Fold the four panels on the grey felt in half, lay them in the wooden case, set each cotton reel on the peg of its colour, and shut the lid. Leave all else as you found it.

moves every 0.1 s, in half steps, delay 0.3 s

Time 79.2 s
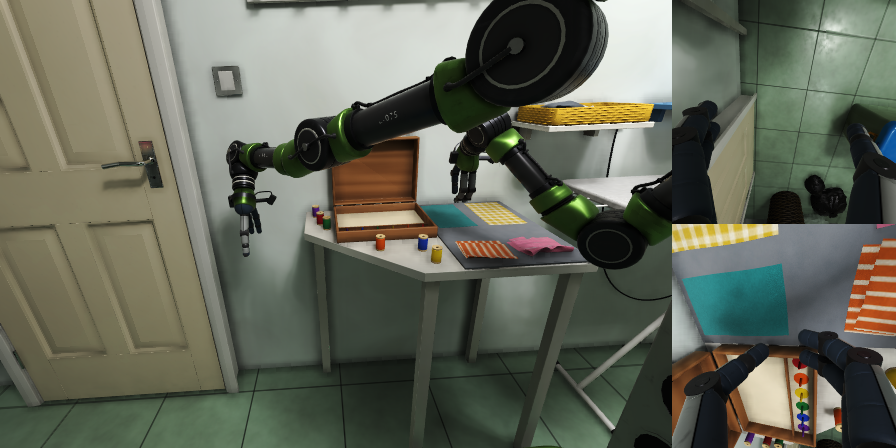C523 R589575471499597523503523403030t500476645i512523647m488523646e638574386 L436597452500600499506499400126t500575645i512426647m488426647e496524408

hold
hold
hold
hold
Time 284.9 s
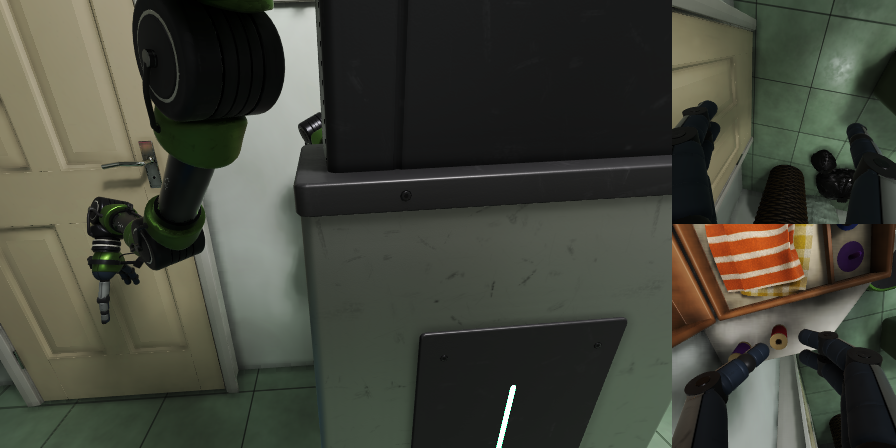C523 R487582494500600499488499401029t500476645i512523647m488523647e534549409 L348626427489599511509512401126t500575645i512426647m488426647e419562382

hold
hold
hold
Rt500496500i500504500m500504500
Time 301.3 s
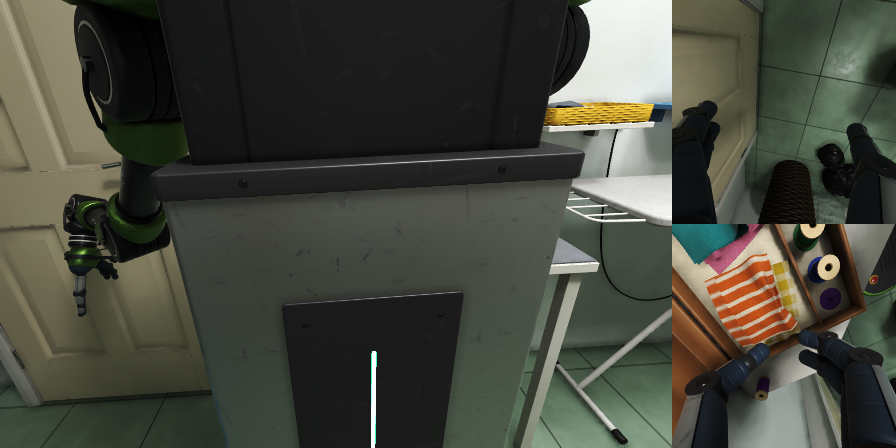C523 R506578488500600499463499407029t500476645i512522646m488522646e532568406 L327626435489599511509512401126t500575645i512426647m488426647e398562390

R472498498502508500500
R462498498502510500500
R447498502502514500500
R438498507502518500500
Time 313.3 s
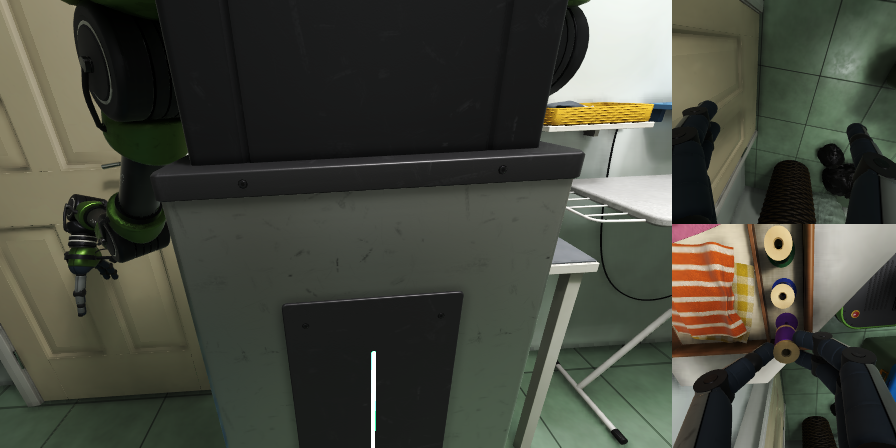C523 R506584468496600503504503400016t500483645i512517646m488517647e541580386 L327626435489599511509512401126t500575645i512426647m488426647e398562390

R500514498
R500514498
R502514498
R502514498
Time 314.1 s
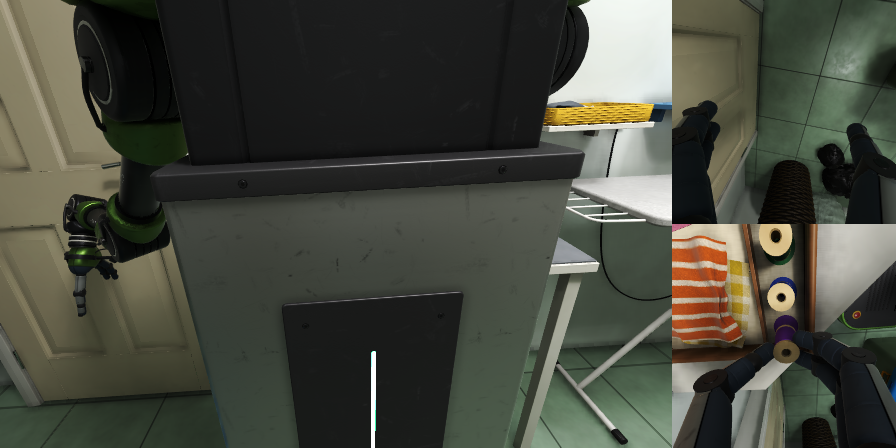C523 R506589467496600503504503400016t500483645i512517646m488517647e542581384 L327626435489599511509512401126t500575645i512426647m488426647e398562390

R502514498
R502514498
R500514498t500508497
R500512498
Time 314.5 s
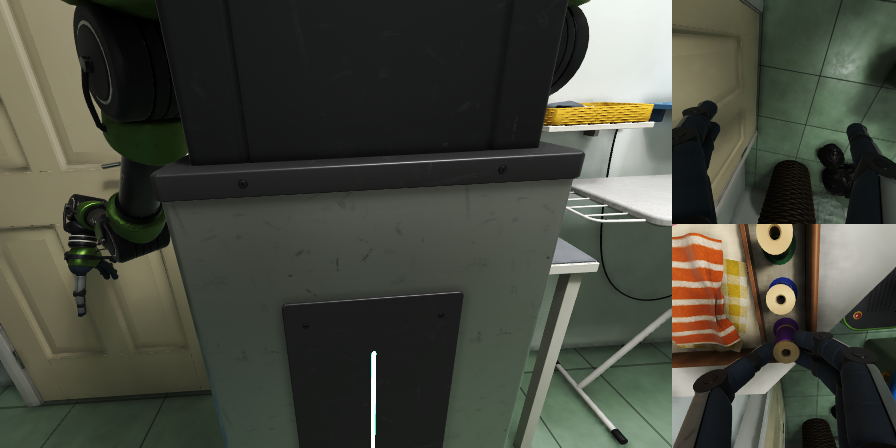C523 R506591467496600503504503400017t500483645i512517646m488517646e542581383 L327626435489599511509512401126t500575645i512426647m488426647e398562390

hold
R502504498
hold
hold
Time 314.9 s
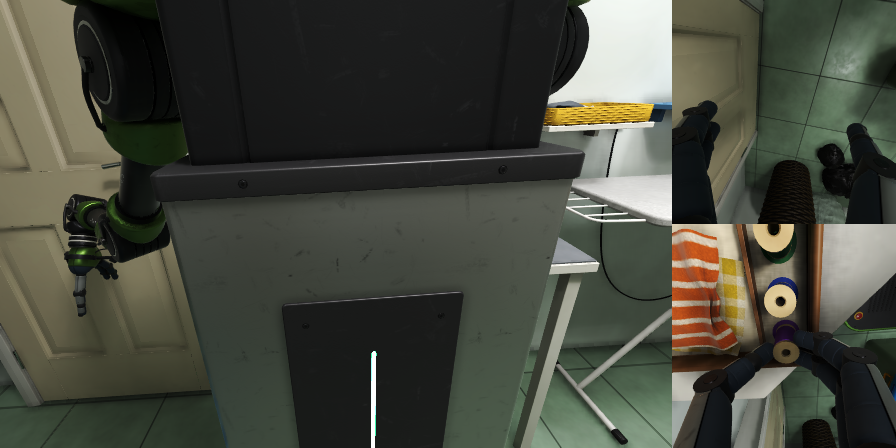C523 R506593467496600503504503400017t500483645i512517646m488517646e543582382 L327626435489599511509512401126t500575645i512426647m488426647e398562390

Rt500505498i500497499m500495498
Rt500501500i500499500m500499500
Rt500499500i500501500m500501500
Rt500498500i500503500m500503500
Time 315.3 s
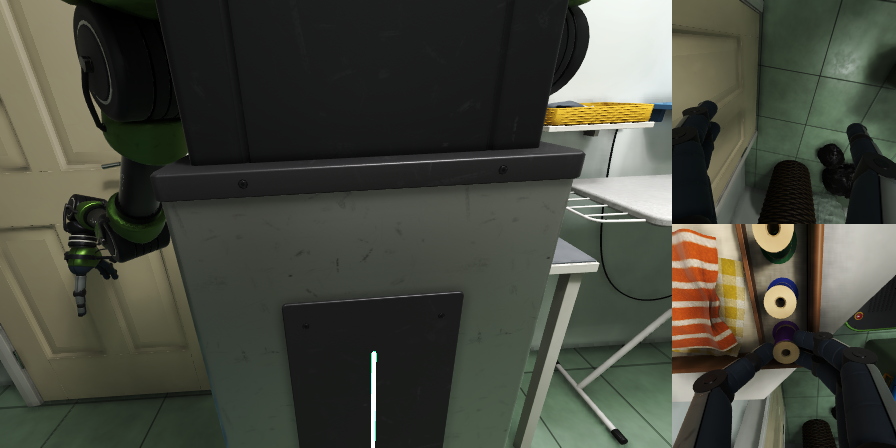C523 R506594467496600503504503400017t500483645i512517646m488517646e543582382 L327626435489599511509512401126t500575645i512426647m488426647e398562390

Rt500497500i500504500m500504500
Rt500497500i500504500
Rt500496500i500502500m500503500
hold
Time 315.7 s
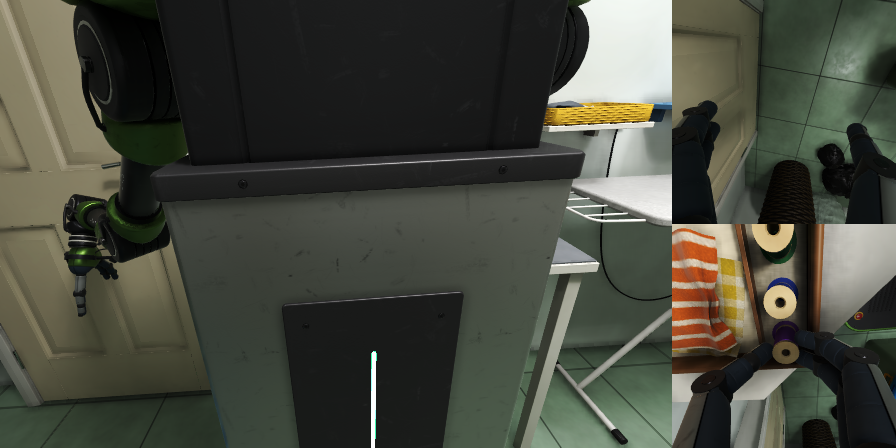C523 R506594467496600503504503400021t500481646i512519646m488519647e543582382 L327626435489599511509512401126t500575645i512426647m488426647e398562390

Ri500500501
hold
hold
hold
R502488498
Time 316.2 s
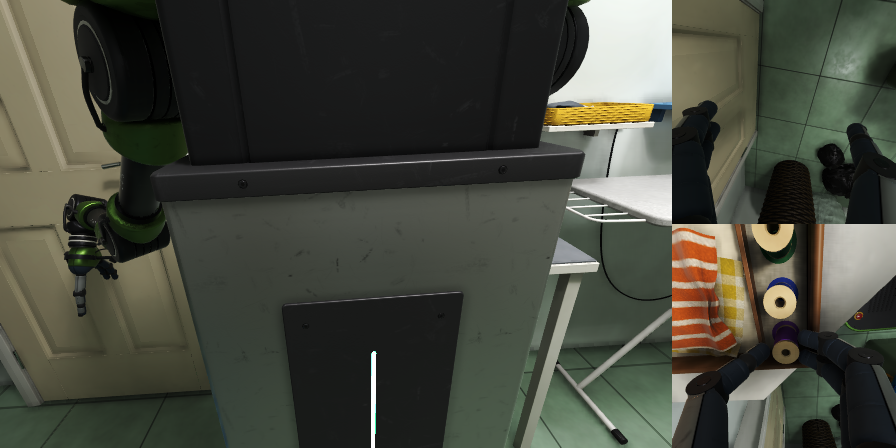C523 R506594467496600503504503400028t500477646i512522646m488522647e543582381 L327626435489599511509512401126t500575645i512426647m488426647e398562390

R500478498500498500500
R500460498
R502448498
R508432501504500499500
R513420506510502499500
R522410513516504498500
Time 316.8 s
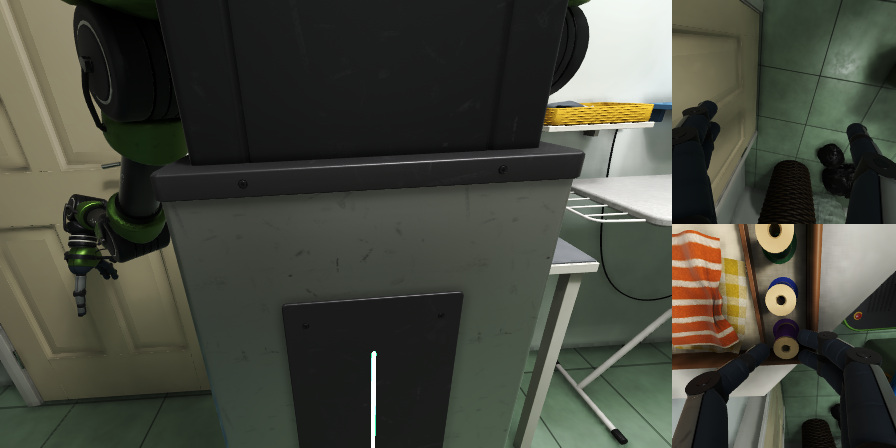C523 R506591467496600503505503400028t500476646i512522647m488522647e542581383 L327626435489599511509512401126t500575645i512426647m488426647e398562390

R532406519522506499500
R539404524526506500500
R542404528530506500500
R544404531530504500500
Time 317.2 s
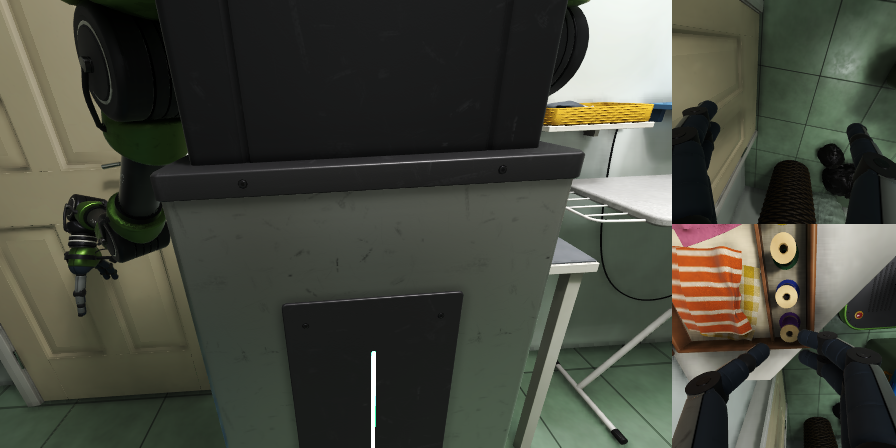C523 R507579469496600507504508400028t500476646i512522647m488522647e540580387 L327626435489599511509512401126t500575645i512426647m488426647e398562390

R546406531528504500500
R550408532526504500500
R552412532524504501500
R553414536524504501500
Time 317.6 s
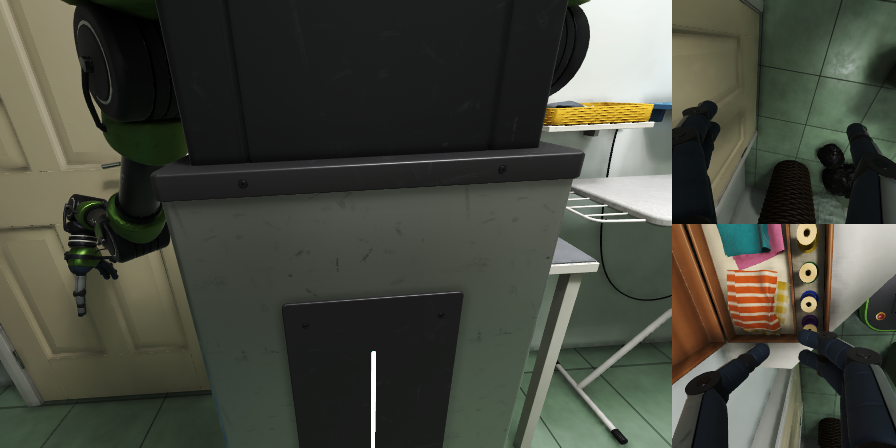C523 R512566473497598521502521402028t500476646i512522647m488522647e540578391 L327626435489599511509512401126t500575645i512426647m488426647e398562390

R553416538524504501500
R554418544524504501500
R551422550524502501500
R544432555524502501500
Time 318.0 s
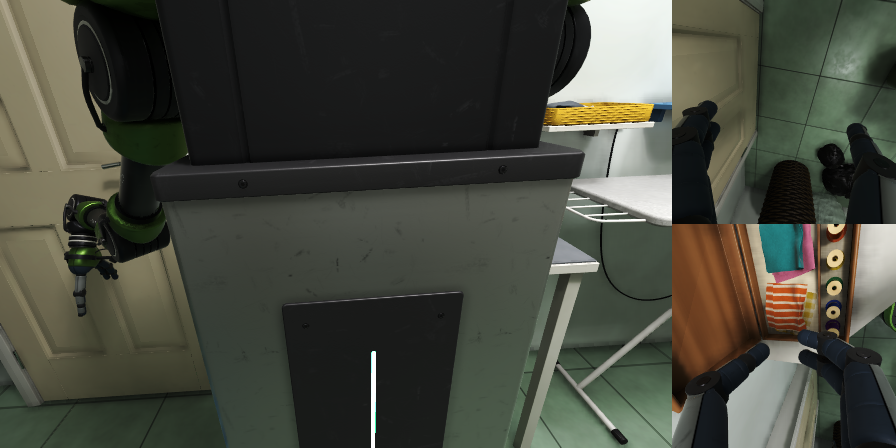C523 R521550479497593536499536407028t500476646i512522647m488522647e540575397 L327626435489599511509512401126t500575645i512426647m488426647e398562390

R536444556520502501500
R529458553518502503500
R521466548514500502500
R517476539512500502500
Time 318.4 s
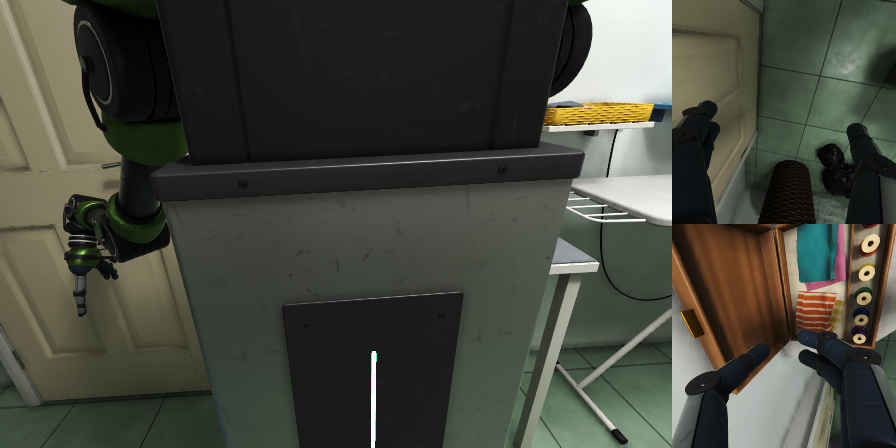C523 R529537488497588548497548412028t500476646i512522647m488522647e542572405 L327626435489599511509512401126t500575645i512426647m488426647e398562390

R512482530
R510488518506500501500
hold
hold
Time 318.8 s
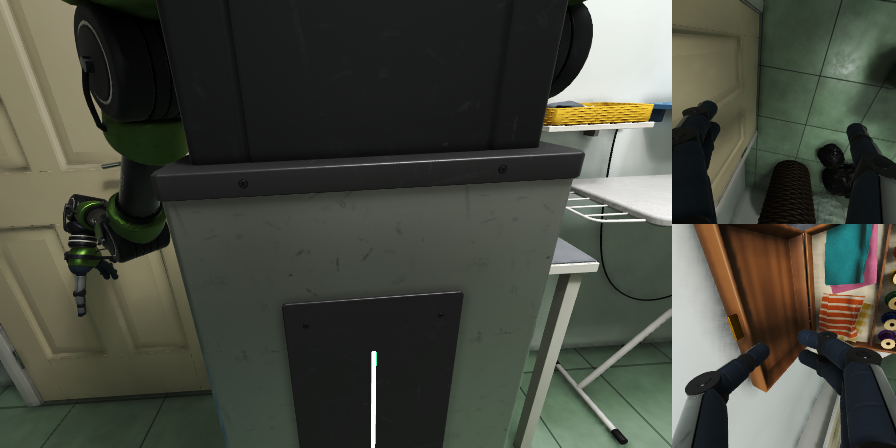C523 R532531495496584555496555416028t500476646i512522647m488522647e544569409 L327626435489599511509512401126t500575645i512426647m488426647e398562390

hold
R501500504t500496500i500504500m500504500
R502502512i500505500m500505500
R502504525500502500500t500496500
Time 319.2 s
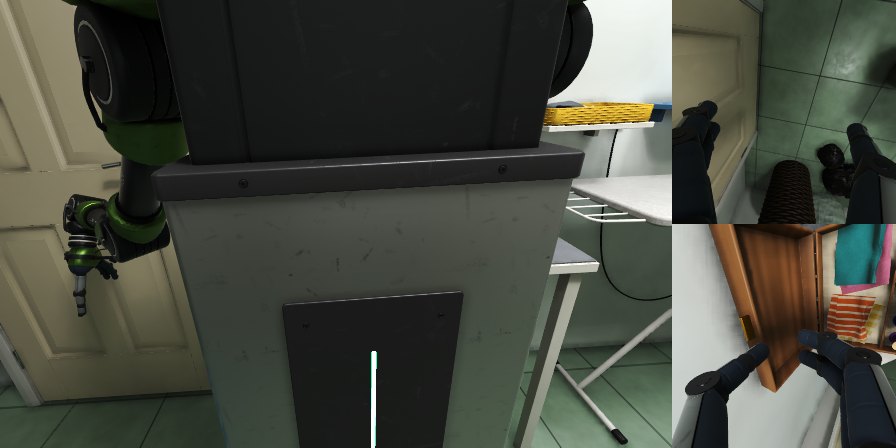C523 R533529499496582557496557418028t500476646i512522647m488522647e545568410 L327626435489599511509512401126t500575645i512426647m488426647e398562390

R503506535
R502508543
R501510547
R501510551
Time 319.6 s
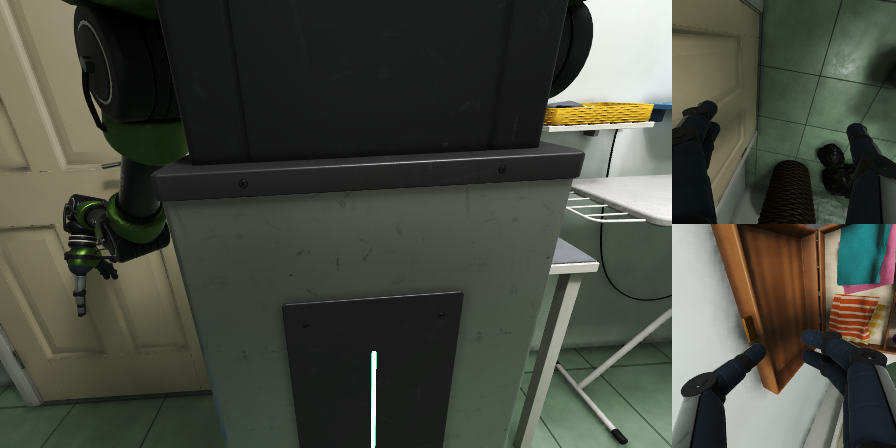C523 R533530501496582557496557418037t500472646i512527647m488526647e545568411 L327626435489599511509512401126t500575645i512426647m488426647e398562390

R503512551
R503514549
R502514545
R501514536
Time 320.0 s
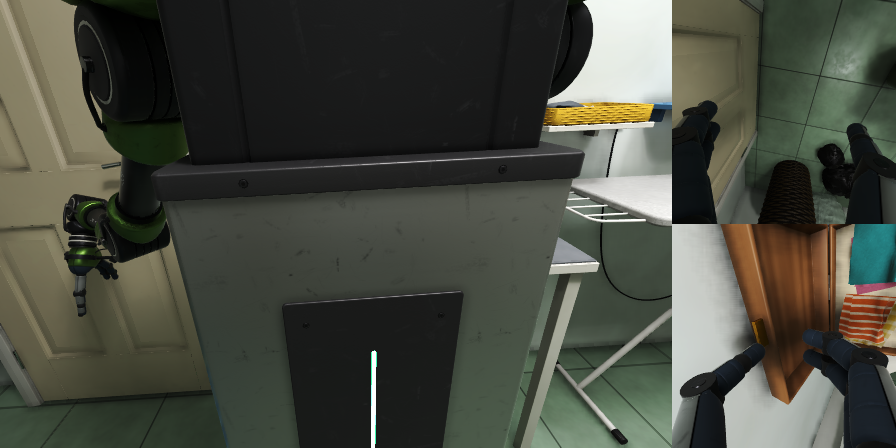C523 R533532509496582557496557418038t500472646i512527647m488527647e545566413 L327626435489599511509512401126t500575645i512426647m488426647e398562390

R502512531
R503512523
R502508516
hold
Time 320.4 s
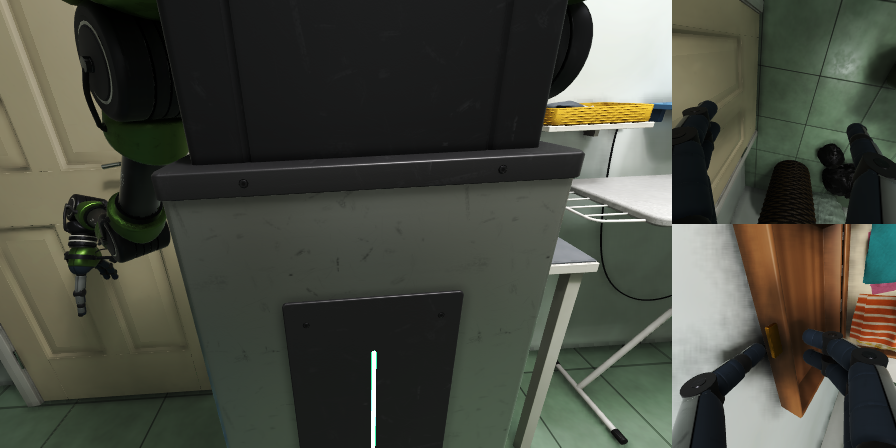C523 R533534516496582557496557418038t500472646i512527647m488527647e545564415 L327626435489599511509512401126t500575645i512426647m488426647e398562390

R501500504
hold
hold
hold
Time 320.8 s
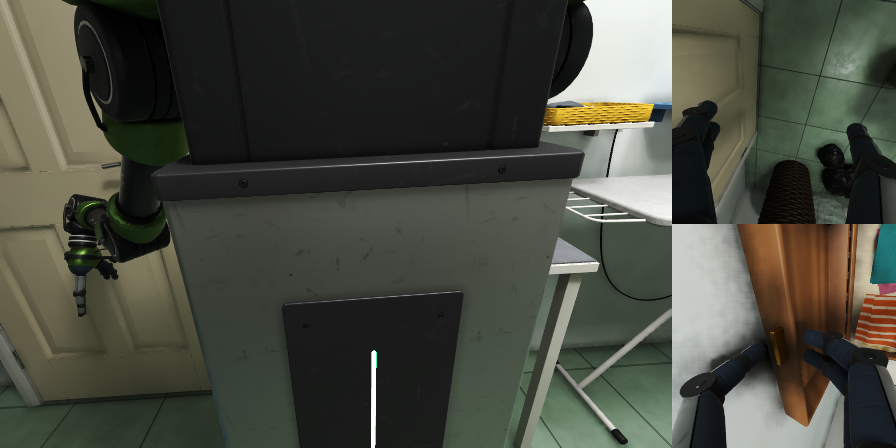C523 R533536520496582557496557418038t500472646i512527647m488527647e545564416 L327626435489599511509512401126t500575645i512426647m488426647e398562390

hold
R502502498
R504504499
R504508499
R506512499
R505514497
